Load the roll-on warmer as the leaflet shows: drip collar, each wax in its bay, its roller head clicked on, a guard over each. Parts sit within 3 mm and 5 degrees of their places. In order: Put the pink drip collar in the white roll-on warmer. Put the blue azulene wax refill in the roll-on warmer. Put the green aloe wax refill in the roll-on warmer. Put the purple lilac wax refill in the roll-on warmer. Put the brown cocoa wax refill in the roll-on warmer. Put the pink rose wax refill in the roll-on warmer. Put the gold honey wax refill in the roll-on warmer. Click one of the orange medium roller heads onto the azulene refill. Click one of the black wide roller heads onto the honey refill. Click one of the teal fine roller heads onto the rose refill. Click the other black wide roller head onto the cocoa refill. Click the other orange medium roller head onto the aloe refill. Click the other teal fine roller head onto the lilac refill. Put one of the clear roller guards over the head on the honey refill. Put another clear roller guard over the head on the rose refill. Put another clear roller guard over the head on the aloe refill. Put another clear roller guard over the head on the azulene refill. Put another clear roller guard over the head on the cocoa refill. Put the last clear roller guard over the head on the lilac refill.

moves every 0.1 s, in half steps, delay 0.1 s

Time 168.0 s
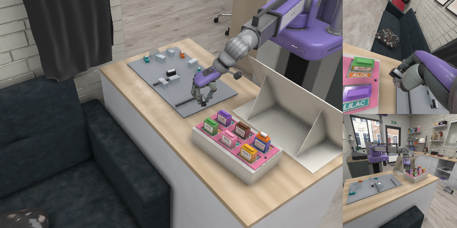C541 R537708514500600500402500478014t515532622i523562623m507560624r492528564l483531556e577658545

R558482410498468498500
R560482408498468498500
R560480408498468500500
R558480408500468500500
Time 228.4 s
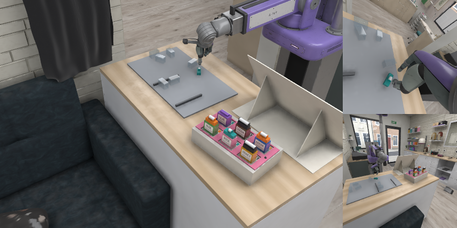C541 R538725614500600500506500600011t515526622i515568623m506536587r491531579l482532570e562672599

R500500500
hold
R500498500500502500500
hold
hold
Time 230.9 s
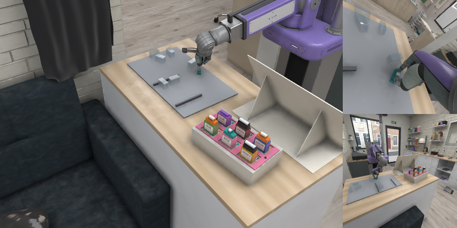C541 R538735614500600500507500600000t515536621i516566623m506536586r491531578l482532570e561681599

Rm500498496r500499496l502499496
Rm500498496r500499496l502499496
Rm500498496r500499496l501499496
Rt501511496m500499496r500499496l501499496
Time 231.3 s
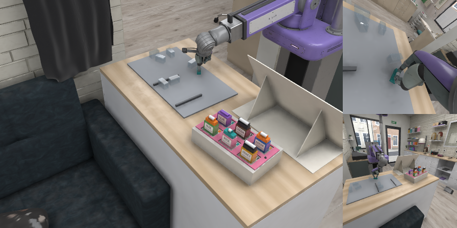C541 R538735614500600500507500600000t515538621i516564622m506533581r492530573l484531564e561681599

Ri501489498m500499496r500499496l501500497
Rm501499496r500499496l500500497
Rm501499496r500499496
Rm500499496r500499496l500500498
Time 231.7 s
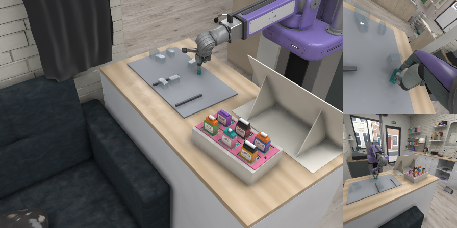C541 R538735614500600500507500600000t515538621i516564622m507532575r492528568l483530559e561681599

hold
R500500500m500500497r500500497l500501499
hold
hold
Rm500501498r500501498
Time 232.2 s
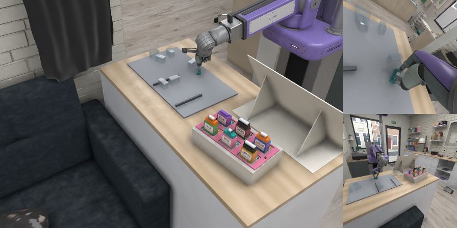C541 R538735614500600500507500600000t515538621i516564622m507532571r492528565l483531557e561681598

hold
R500498500
R502482500
R502462496
R504438478500496502500
R507424455500490502500
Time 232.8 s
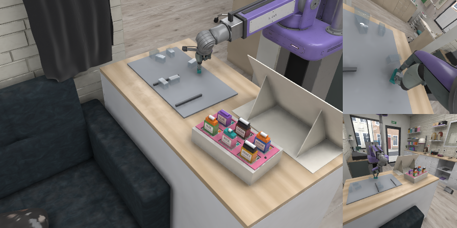C541 R538730613500600500506500600000t515538621i516564622m507533570r492529565l483531557e562675597

R513432427500484500500
R516450407500480498500
R517464393500478500500
R516468389500476500500
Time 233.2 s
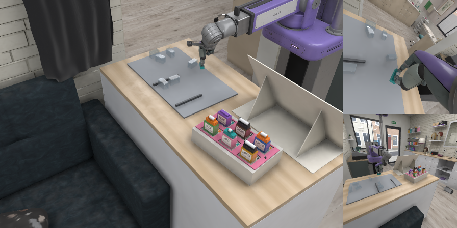C541 R540719599500600500497500600000t515538621i516564622m507533570r492529565l483531557e565668587

R516472389500476500500
R516472389498476498500
R518472388498476498500
R518472388498476498500
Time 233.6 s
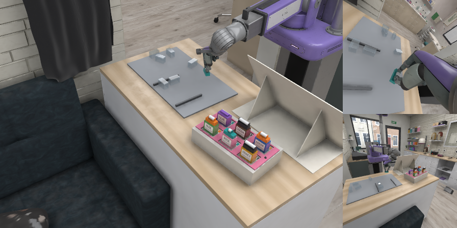C541 R544712574500600501478499598000t515538621i516564622m507533570r492529565l483531557e571661563

R518474390498476500500
R516472391498476500500
R516472391498476500500
R516472391498476500500
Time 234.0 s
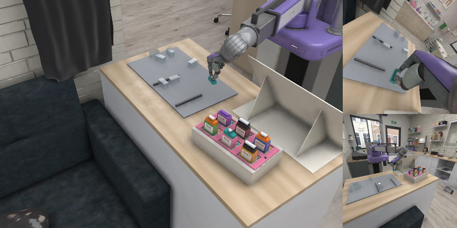C541 R547707554500600501464499593000t515538621i516564622m507533570r492529565l483531557e576658549

R518472390500476500500
R517472393500476498500
R516472391498476498500
R517476393498476500500
